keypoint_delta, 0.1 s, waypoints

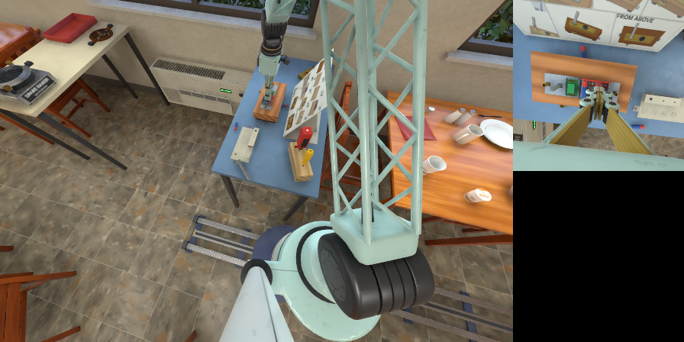R 64 685 790, 0 100 0, -27 0 -96, 0. Base. Camera 793, 0 90 43, 100 0 0

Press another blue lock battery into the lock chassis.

R500506500501501504499501495 B501500500
